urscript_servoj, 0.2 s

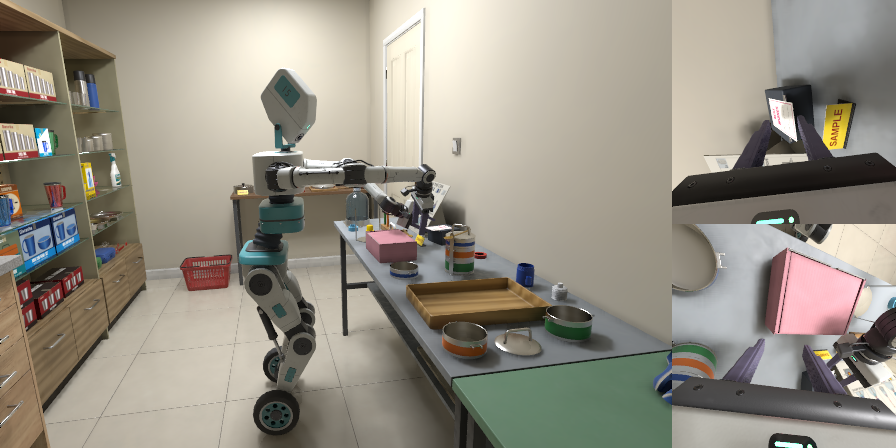R joints 93 27 -98 50 -60 77 12, 623 -160 153, 2 42 -91, -13 90 42, 71. L joints 90 -1 -130 59 -141 60 24, 746 96 96, 84 27 -47, -45 -14 -88, 50. Torso joints 344. Base. Camera 179 -1843 558, 5 97 -22, 100 -6 -3
servoj([1.6300, 0.4754, -1.7168, 0.8749, -1.0470, 1.3406, 0.2062]) # right
rq_move(115) # right
servoj([1.5704, -0.0214, -2.2659, 1.0230, -2.4609, 1.0427, 0.4188]) # left
rq_move(155) # left
set_torso([0.344])
set_base([0.000, 0.000, 0.0000])

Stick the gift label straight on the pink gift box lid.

servoj([1.6300, 0.4764, -1.7166, 0.8761, -1.0467, 1.3405, 0.2063]) # right
servoj([1.5531, -0.0273, -2.2676, 0.9801, -2.4625, 1.0151, 0.4046]) # left
